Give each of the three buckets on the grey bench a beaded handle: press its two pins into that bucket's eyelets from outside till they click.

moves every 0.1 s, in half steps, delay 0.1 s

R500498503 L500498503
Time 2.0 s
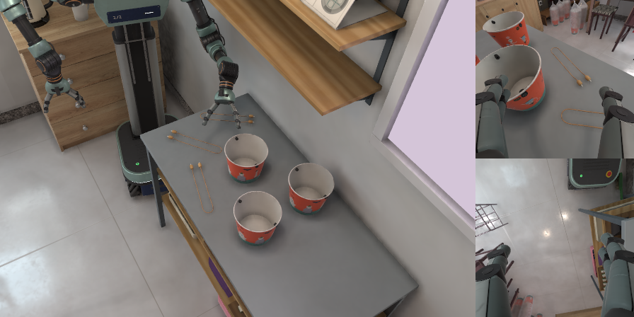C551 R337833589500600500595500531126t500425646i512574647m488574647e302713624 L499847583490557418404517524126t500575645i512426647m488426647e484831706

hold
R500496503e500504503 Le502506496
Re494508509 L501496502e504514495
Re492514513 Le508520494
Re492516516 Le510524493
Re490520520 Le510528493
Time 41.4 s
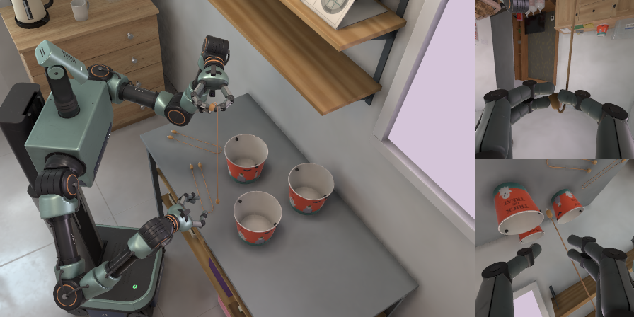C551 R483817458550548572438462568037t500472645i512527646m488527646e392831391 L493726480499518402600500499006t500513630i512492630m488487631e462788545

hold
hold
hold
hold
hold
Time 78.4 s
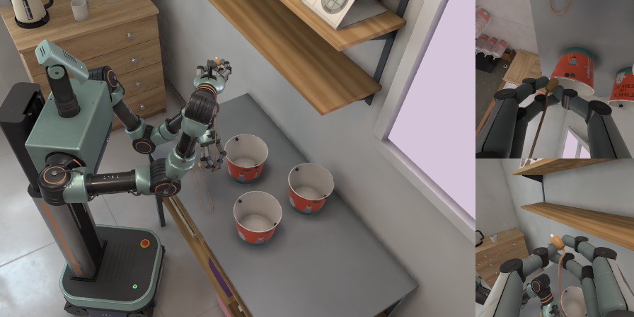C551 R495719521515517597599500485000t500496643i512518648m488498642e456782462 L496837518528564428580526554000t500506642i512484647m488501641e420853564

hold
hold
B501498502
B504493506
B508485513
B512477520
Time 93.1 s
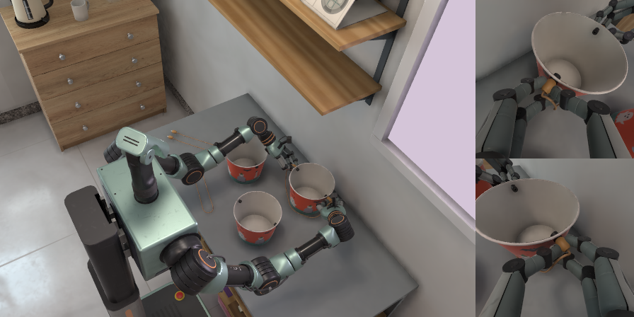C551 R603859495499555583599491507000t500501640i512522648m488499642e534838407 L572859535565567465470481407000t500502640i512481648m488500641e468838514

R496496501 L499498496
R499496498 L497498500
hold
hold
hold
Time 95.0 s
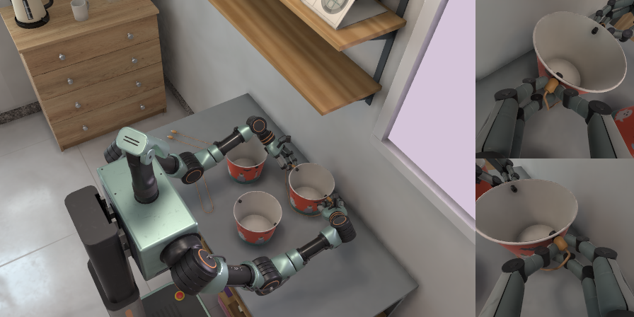C551 R603859495498555584599492508000t500497643i512521649m488501644e535837407 L572859536565566464469480407002t500508644i512483649m488494645e468838515

Rt500498501
hold
Li500508497m500499500
R500498500t500497502i500489497 L500500500t500500501
R506498501m500506503 L501500502i500507498m500499501
R507498502t500495502i500491497m500508503 L501500502t500501500i500505498m500497501
R507496502t500490502i500494497m500512503 L502498503t500504500i500501498m500494501
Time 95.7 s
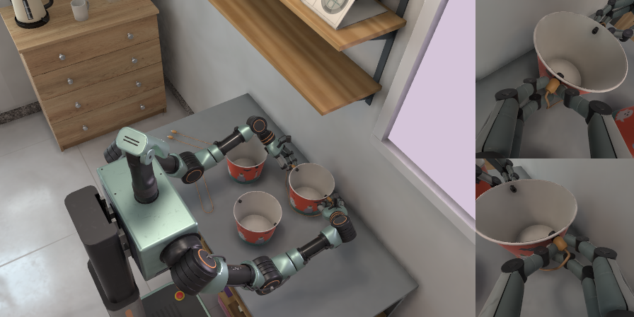C551 R604859495498555583599492508000t500496643i512520649m488501644e536837407 L572859536565567464469480407005t500510645i512485648m488492645e468838516

R504496499t500487502i500497497m500515502 L500498503t500507500i500498499m500492501
R502496496t500490501i500499498m500511501 L497498502t500507500i500497499
R499498496t500491500 L494496502t500507500
R499498496t500493500 L493496500m500498500
R500498493 L493498500t500504501
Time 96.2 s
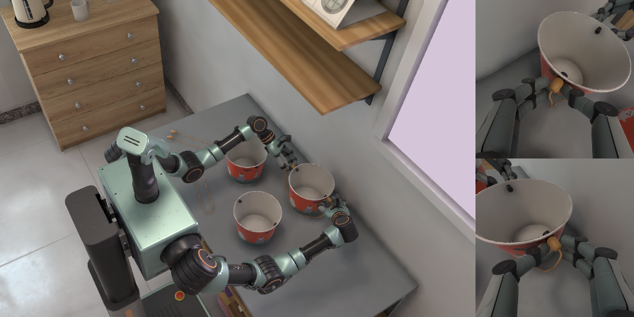C551 R606859495498555583599492508016t500483645i512517646m488516647e537836407 L572859537565567464469480407017t500517645i512483647m488484647e468837516

R500498493t500496501i500501500m500502500 L492498503t500503501i500499500m500498500
R502496489t500499501 L489496506t500501500
R502494486i500503500m500503500 L488494507t500501500i500497500m500497500
R502490479 L482488509i500498500
R501486474 L477484510
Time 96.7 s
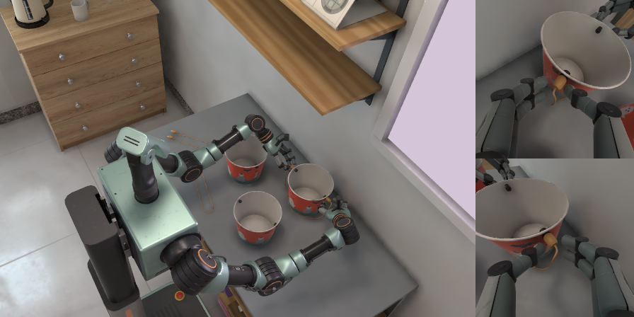C551 R606859492498555583599492508023t500478646i512518646m488519647e537836406 L570859539565567464469480407023t500521646i512481647m488481647e466838517

R499484476 L480482507
R500484483 L485482506
R500470483 L486466508
R499448478t500498500i500502500m500502500 L483446508t500498500i500502500m500502500
R497424480t500494500i500507500m500507500 L482422506i500501500
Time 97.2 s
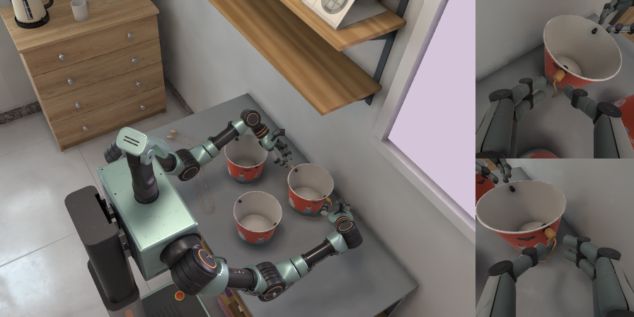C551 R607854487498555583599492508025t500478646i512520647m488520647e538837402 L565853541565567464469480407025t500521646i512480647m488480647e464838520

R495412486500500503500 L484410502498500501500i500502500
R497422492 L493420500i500501500
R500442497502500499500 L498442501502500499500
R500468500 L500468500
R499488498
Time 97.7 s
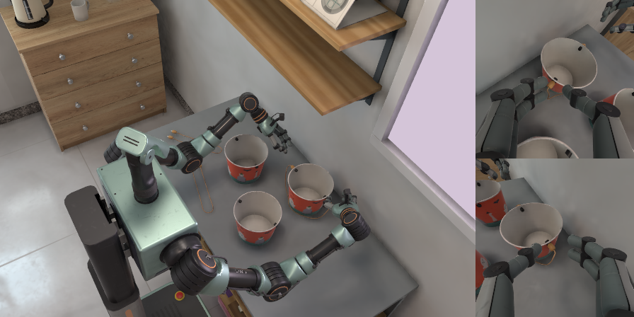C551 R607835484498555583599492507037t500473646i512527647m488527647e542833401 L563834542565567464469480407021t500520646i512482647m488482647e467833525

hold
hold
hold
B497496502
B490488506
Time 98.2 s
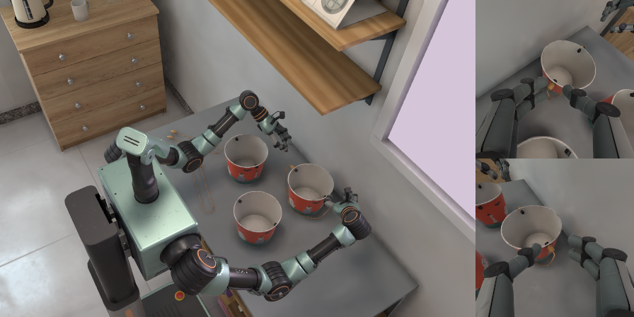C551 R607834484498555584599492508037t500472646i512527647m488527647e542833401 L563833542565567464469480407021t500520646i512482647m488482647e467833525

B482478510
B476468514
B470460517
L500496493 B466454520
B463451522
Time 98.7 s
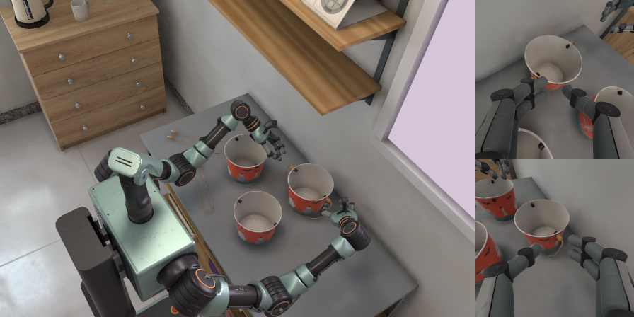C551 R601834472494555583599492513038t500472646i512527647m488527647e542833388 L555832528567567467474480406021t500520646i512482647m488482647e461833509

B463451523
B463451523
B466454521
B469460518
B475468514
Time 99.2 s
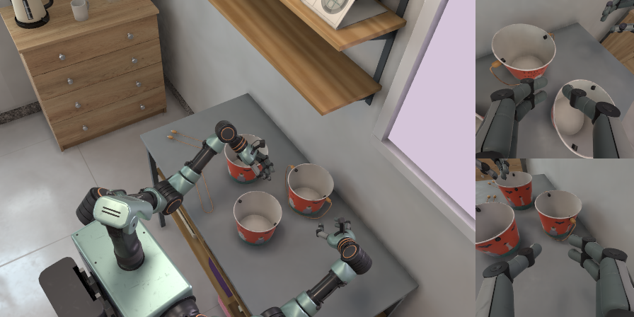C551 R595834452487555583597492521038t500472646i512527647m488527647e542833364 L543832505570567473482480404021t500520646i512482647m488482647e451833477

B482477510
R496498508499500498500 B490486506
hold
hold
hold
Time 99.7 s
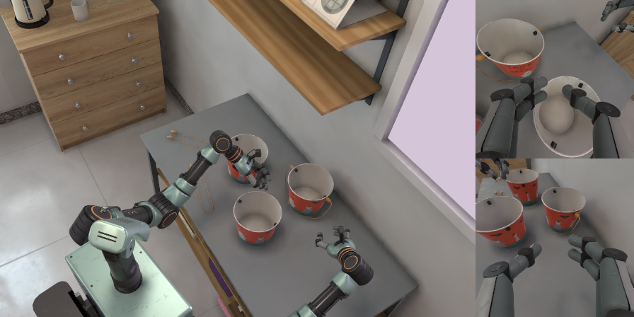C551 R593834446485555582597492523038t500472646i512527647m488527647e543832354 L541833497570567475485480403021t500520646i512482647m488482647e448833464

hold
R497496492
hold
hold
hold
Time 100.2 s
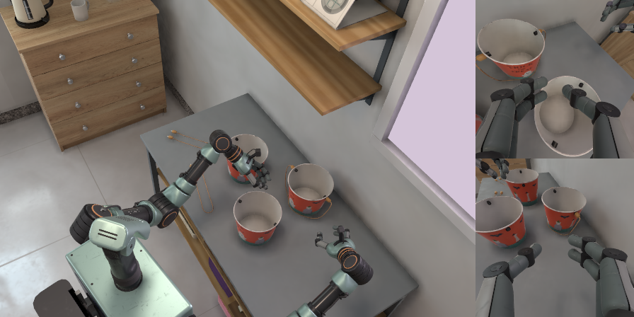C551 R593834445485555582597492523038t500472646i512527647m488527647e543833354 L540832497570567475484480403021t500520646i512482647m488482647e448833464

hold
hold
Lt500501500i500498500m500499500
Lt500510503i500488503m500488503
Lt500528506i500476505m500472505
Lt500542503i500460503m500460503
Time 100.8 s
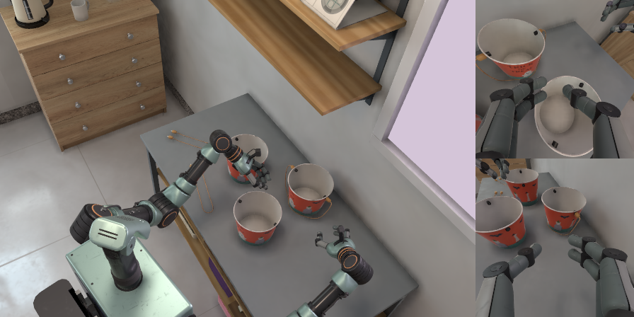C551 R593834446485555582597492523038t500472646i512527647m488527647e543833354 L540832497570567475484480403026t500522646i512479647m488479648e448833464

Lt500538500i500457498m500458498
Lt500526496
Lt500516495i500482495m500483495
Lt500510496i500492497m500492497
hold
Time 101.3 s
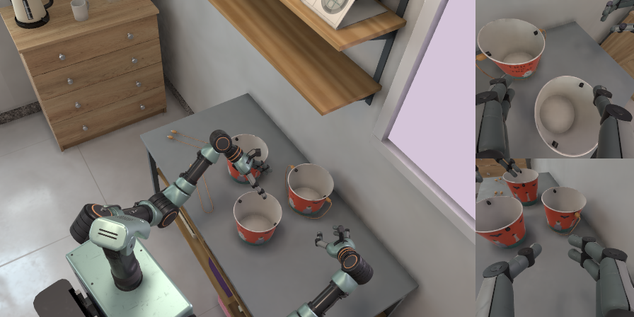C551 R593834446485555582597492523038t500472646i512527647m488527647e543833354 L540833497570567475484480403122t500569648i512430648m488430648e448833464

hold
R496494488505492486500 L480502517511500504500t500491500i500506500m500506500
R493490478511484472500 L459508539520502510500t500488500i500512500m500512500
R491484464516476455500 L439512556531504514500t500489500i500512500
R486480458519470443500 L426514568537504519500t500492499i500511499m500510499
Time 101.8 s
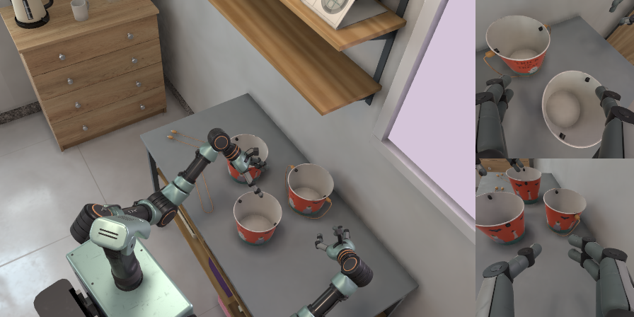C551 R593833444486553583594481528038t500472646i512527647m488527647e543834351 L536834501568571480484487402117t500567646i512433647m488433647e447833466

R482478453520468437500 L418516574541504524500t500494499i500511499m500510499
R480478450518466434500 L417518576542506526500t500494500i500511500m500511500
R477478450516466432500 L417522573540508530500t500494500i500512500m500512500
R474478452515466434500 L416526571539510531500t500493500i500513495m500512497
R471478455512466433500 L418530570537512532500t500493500i500512492m500512494
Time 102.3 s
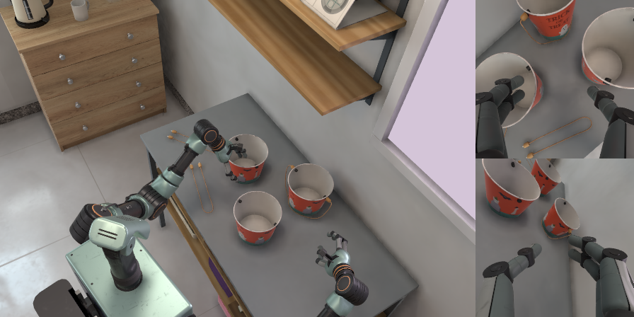C551 R588828431490546588554429544038t500472646i512527647m488527647e541840335 L515839522550587506478519404089t500556646i512450647m488449647e438832472

R465478457512466433500 L418536567534512535500t500492500i500514485m500513487
R461478459511466434500 L420542563531514537500t500492497i500512488m500512486
R460480457509464433500 L420550563529516541500t500491494i500511492m500511490
R457480460508464434500 L423554558525516539500t500491491i500510498m500510496
R453482461509462433500 L422562556523518540500t500488487i500511499m500510499
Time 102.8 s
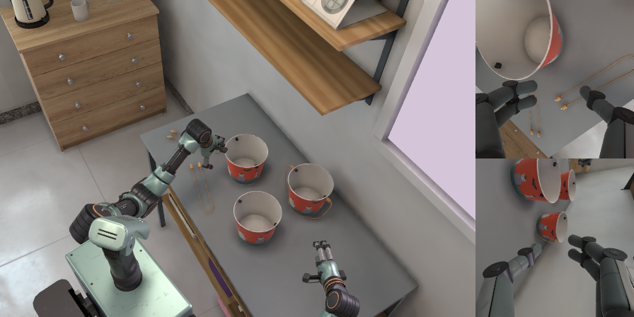C551 R579822420490544589486411542038t500472646i512527647m488527647e541840317 L492851541522593529456536418056t500544643i512471631m488470632e430833474

R449482463508462434500 L423564551520518540500t500489489i500505500m500505500
R446482465506462432500 L422570546516518541500t500491493i500505500m500505500
R446486468505460436500 L431574538513518538500t500494498m500504500
R447488470505462441500 L439576531510516533500t500495500m500504500
R455490477505468454500 L458564517506510521500t500495500
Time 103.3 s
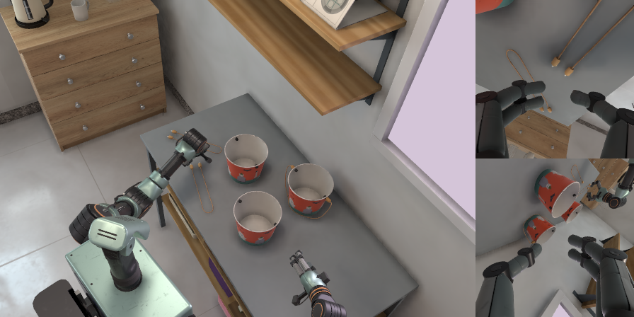C551 R565818410486546587424439520038t500472646i512527647m488527647e542834300 L471870556494590543430527434031t500528629i512481631m488479631e424837472

R466494481503476465500 L476548505504506512500i500501499
R482496489501486482500 L490526500t500493497i500504498m500504498
Lt500497500i500501500m500501500
R499498498 Lt500495498i500503499m500504498
R499498498500500500500 Lt500499501i500498501m500498501
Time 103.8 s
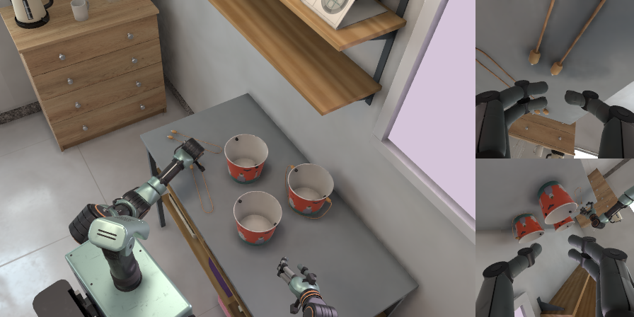C551 R558817406483549586408461504038t500472646i512527647m488527647e543829292 L464881558486587547424521438020t500521628i512484630m488483630e423839470

Lt500499501
hold
hold
L502498499
hold
hold
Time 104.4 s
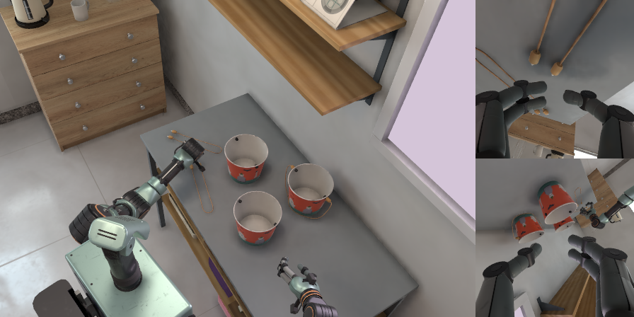C551 R558817406483549586408461504038t500472646i512527647m488527647e543829293 L465881558486587547424521438021t500520629i512482630m488482631e423839470

hold
L497508500
L497522500
L500530500500498500500
L502530503
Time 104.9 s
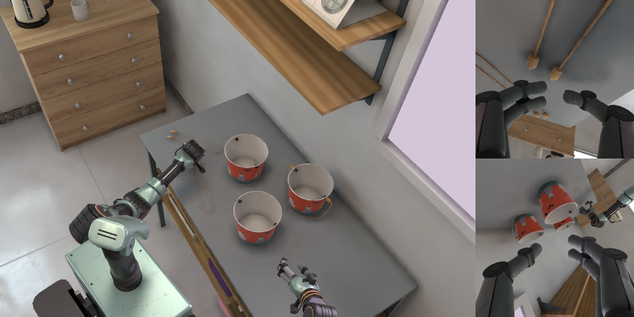C551 R558817406483549586408461504038t500472646i512527647m488527647e543829293 L465884559486588546424521438021t500519629i512482630m488482631e423839469

L502524503
L503520500
L502514499
L500508500
hold
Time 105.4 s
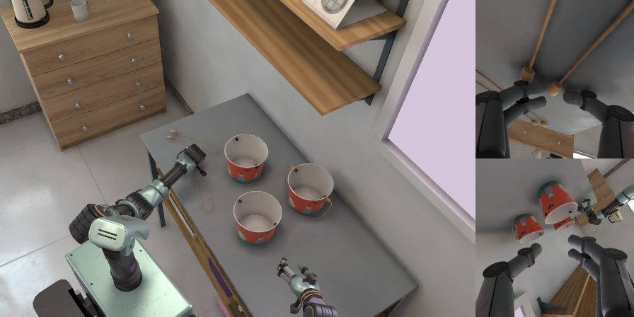C551 R558816406483549586408461504038t500472646i512527647m488527647e543829293 L466890559486587547425521438021t500519629i512482630m488482631e425839469

L499504498
hold
Lt500495500i500504501m500505500
hold
Lt500495500i500504501m500505500
Lt500496500i500505500m500505500
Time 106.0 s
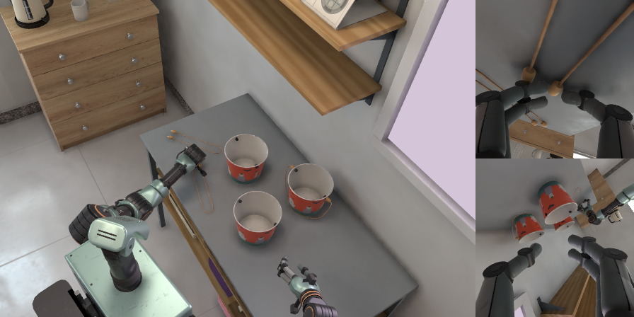C551 R558817406483549586408461504038t500472646i512527647m488527647e543829293 L466890559487587547425522438015t500516629i512485630m488485631e425839469

Lm500504500
Lt500499500i500501500m500501500
Lt500500499i500501499m500501499
Lt500499498i500502499m500501499
hold
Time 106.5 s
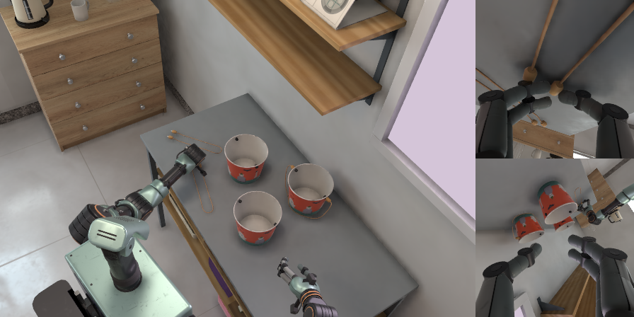C551 R558817406483549586408461504038t500472646i512527647m488527647e543829293 L466890560487587547425522438009t500513630i512487631m488489631e425839469

Lt500498499i500504499m500502499
hold
hold
L499492498
L500476500m500501500
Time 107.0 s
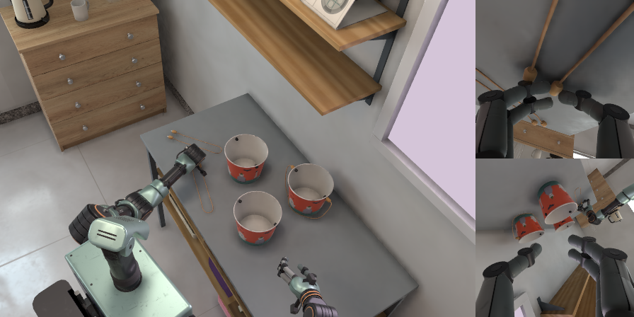C551 R558816406483549586408461504038t500472646i512527647m488527647e543829293 L466890560487587547425522438007t500513629i512487631m488491629e425839469

L501456504
L502438506t500499500i500503499m500500501
L503412508500504500500
L506386511500508497500
L506372515502516496500t500498499i500503499
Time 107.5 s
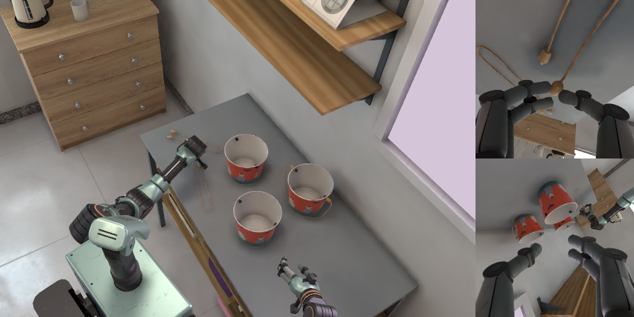C551 R558817406483549586408461504038t500472646i512527647m488527647e543829292 L467876561487587547424521439007t500514630i512487631m488491630e426837472

L509372516504526495500
L513374520505540494500
L515376524510552493500
L518384521516562491500
L522392519521570492500i500504498m500501499
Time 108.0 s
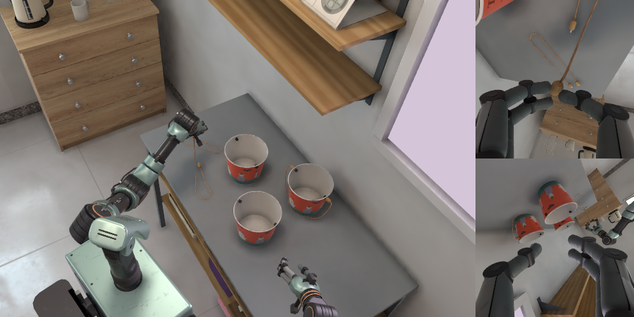C551 R558817407483549586408461504038t500472646i512527647m488527647e543829292 L471842566507585552410528466007t500514630i512488631m488491630e421827481

L521400514526570491500t500497498
L522402509532568489500
L523398500537566489500m500501500
L520398493540562490500
L517390490543560487500
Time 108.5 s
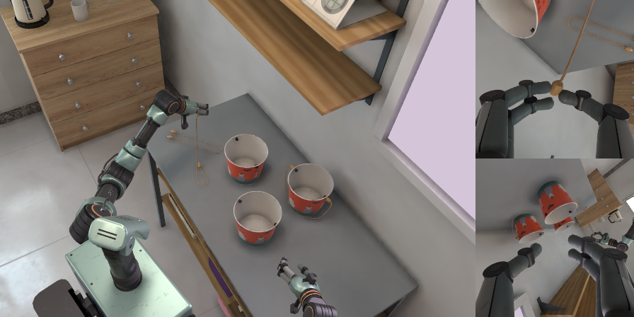C551 R557817407483549586408461504038t500472646i512527647m488527647e543829292 L479813570549568554413535535007t500513629i512488631m488492629e408818488

L514380485546556485500
L510376483545546483500
L505372484544540485500
L500370487541530484500
L499370486535524483500t500497499
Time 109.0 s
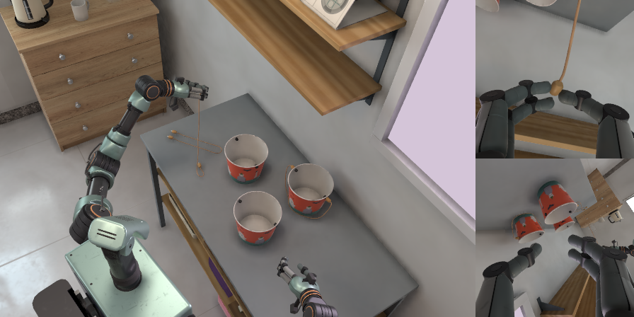C551 R557816407483549586408461504038t500472646i512527647m488527647e543829293 L483780566580539546445518581006t500513629i512488631m488492630e398808491

L513370458528526487500
L532370420522532489500t500498499m500499500
L559368373516540488500
L580370337508544491500
L591370316505548496500
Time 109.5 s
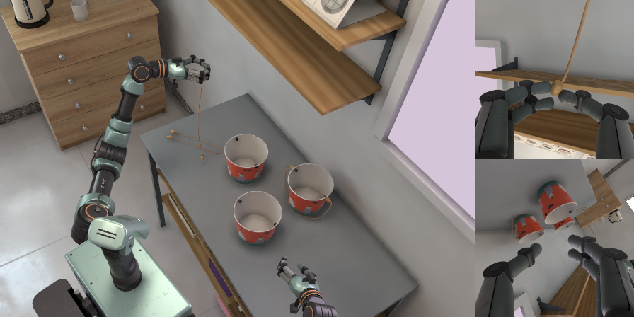C551 R557816407483549586408461504038t500472646i512527647m488527647e543829293 L490745549595518527472502596007t500513630i512488631m488492630e408798495

L594374306503550500500
L592398307501548502500
R498498497 L593420304501548502500
L588458318501546502500
L585486330500544500500
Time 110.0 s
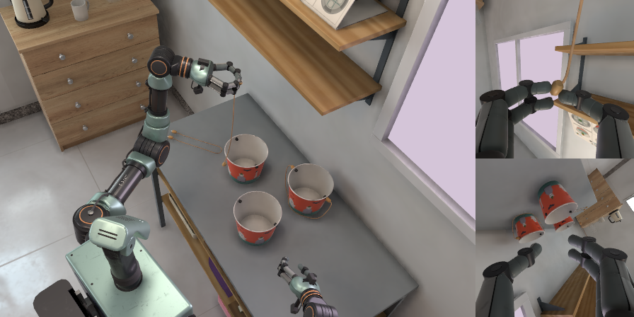C551 R558817407483549586408461504038t500472646i512527647m488527647e543829293 L516715496597517483517500598007t500513630i512488631m488492630e446781488

L586498335500544500500
L585500338500544500500
L587498334499544498500t500498499
L584498339499542498500
L563498372500534500500
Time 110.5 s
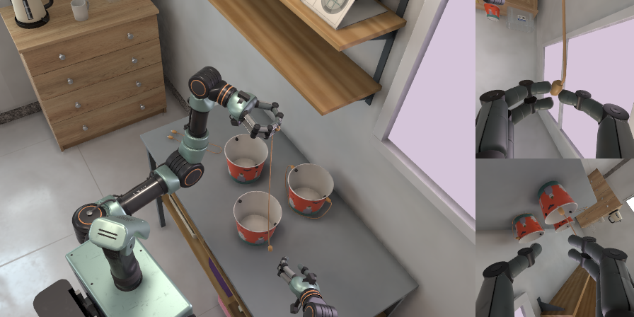C551 R558817407483549586408461504038t500472646i512527647m488527647e543829293 L540713449582517445556500583007t500513630i512488631m488492630e473778466

L544498409500524500500
L517498457499512498500
L500498493
L495498504500500500500
hold
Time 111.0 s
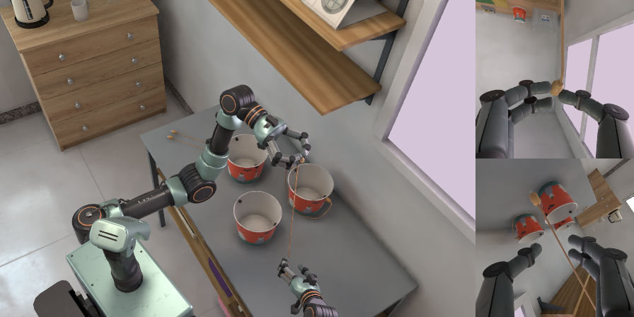C551 R558817406483548586408461504038t500472646i512527647m488527647e543829293 L551713427570517430571500571007t500513630i512488631m488492630e482776453

hold
hold
hold
L492500503
L491500504
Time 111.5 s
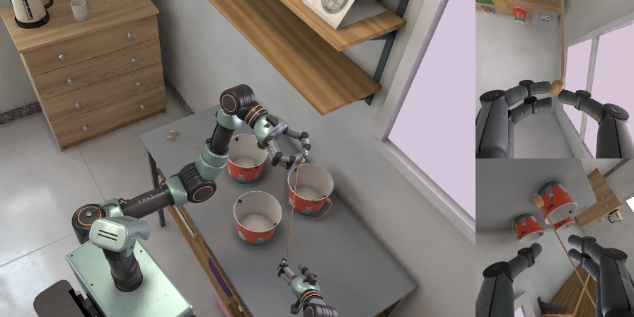C551 R558817406483548586408461504038t500472646i512527647m488527647e543829292 L551713427570518430571500571007t500513630i512488631m488492630e482775453

hold
hold
hold
hold
hold
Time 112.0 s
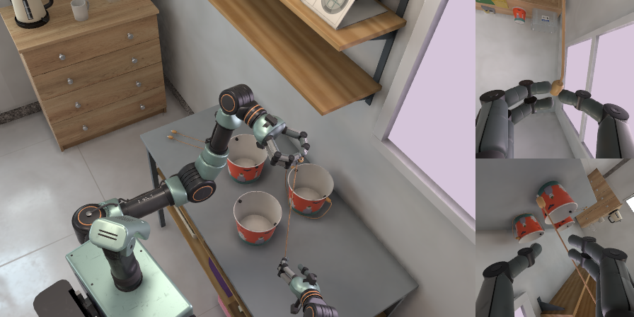C551 R558817406483548586408461504038t500472646i512527647m488527647e543829292 L551714428570518430571500571007t500513630i512488631m488492630e481776453

hold
hold
L496498501
hold
hold
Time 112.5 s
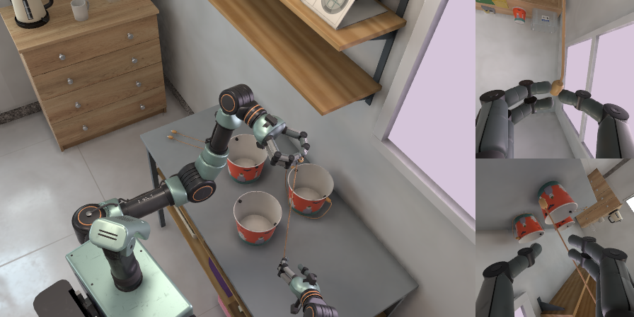C551 R558817406483549586408461504038t500472646i512527647m488527647e543829292 L551714428570518430571500571007t500513630i512488631m488492630e481776453

hold
hold
hold
hold
hold
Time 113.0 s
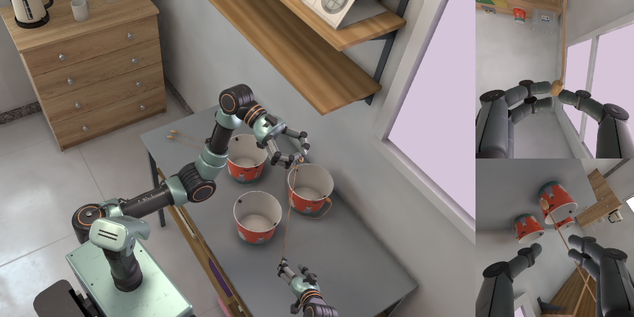C551 R558817406483549586408461504038t500472646i512527647m488527647e543829292 L551714428570518430571500571007t500513630i512488631m488492630e481776453

hold
hold
hold
hold
hold
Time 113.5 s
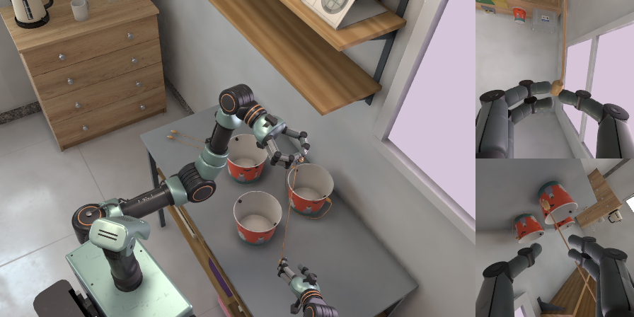C551 R558817406483549586408461504038t500472646i512527647m488527647e543829292 L551714428570518430571500571007t500513630i512488631m488492630e481776453

hold
hold
hold
hold
hold
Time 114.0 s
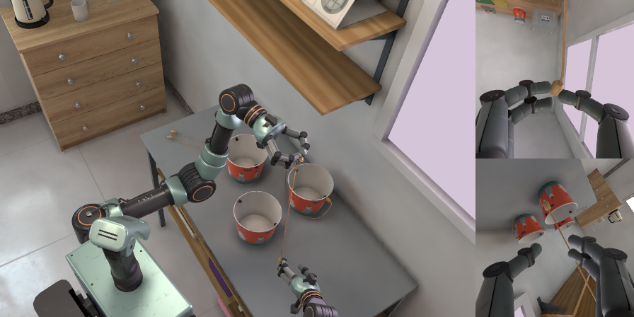C551 R558817406483549586408461504038t500472646i512527647m488527647e543829292 L551714428570518430571500571007t500513630i512488631m488492630e481776453

hold
hold
hold
hold
hold
